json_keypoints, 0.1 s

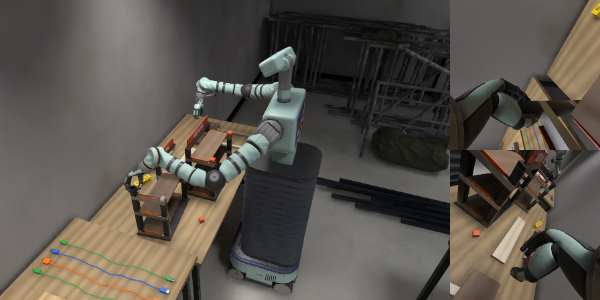R 575 -244 249, -1 -9 -100, 17 98 -9, 34, tips 13 16 104, 18 63 105, 3 63 105. L 565 542 289, -5 45 -89, -99 -12 -1, 23, tips 12 -22 104, 18 -57 105, 4 -58 105. Base. Camera -187 1473 1336, 26 -77 -59, -94 -33 1
{"right": {"points": [576.6, -232.7, 368.7, 570.7, -270.5, 251.8, 579.8, -217.4, 246.7], "thumb": [12.5, 16.1, 104.1], "index": [17.7, 62.8, 105.1], "middle": [3.3, 62.8, 105.0]}, "left": {"points": [571.0, 488.5, 396.1, 543.9, 539.8, 288.9, 586.5, 545.1, 289.3], "thumb": [12.5, -22.0, 104.5], "index": [17.7, -57.2, 105.2], "middle": [3.7, -57.9, 105.3]}, "base": [0.0, 0.0, 0.000]}

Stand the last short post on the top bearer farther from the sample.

{"right": {"points": [566.5, -240.2, 343.7, 571.2, -290.8, 232.0, 567.5, -241.0, 221.0], "thumb": [13.0, 19.5, 104.1], "index": [17.7, 60.2, 105.0], "middle": [3.2, 61.2, 105.0]}, "left": {"points": [570.9, 488.8, 396.3, 542.6, 539.8, 289.0, 587.6, 545.5, 289.4], "thumb": [12.6, -21.3, 104.5], "index": [17.7, -58.0, 105.1], "middle": [3.7, -59.3, 105.3]}, "base": [0.0, -0.2, 0.000]}
